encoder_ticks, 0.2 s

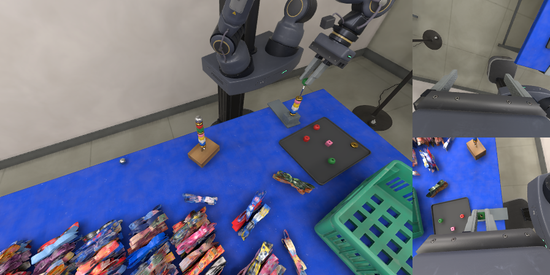R joints -32 34 0 95 -37 89 -33, 408 -125 206, -9 -50 -86, -98 18 0, 17. L joints 11 7 -3 78 -19 90 -14, 406 400 323, 0 0 -100, 0 -100 0, 110. Torso joints 536. Base. Camera 698 -641 607, -54 25 -80, 51 86 -8
1682,2430,2049,3124,1630,3058,1671,17,2169,2130,2016,2941,1831,3067,1888,110,536,0,0,2048

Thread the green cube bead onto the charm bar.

1686,2436,2047,3129,1627,3047,1674,12,2169,2130,2016,2941,1831,3067,1888,110,536,0,0,2048
